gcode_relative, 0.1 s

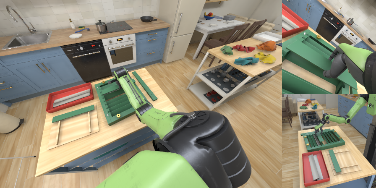R 664 -204 95, -1 -1 -100, 99 -12 -1, 26, tips 15 19 124, 15 74 125, 7 45 63, -10 43 56. Base. Head -35 52. Camera 112 -44 675, 51 -35 -79, -57 -82 0

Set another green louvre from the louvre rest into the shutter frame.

G91 G1 X0.0 Y0.0 Z0.0 A0.0 B0.0 C0.0 S11.0
M100 (base) 0.0 0.0 0.2
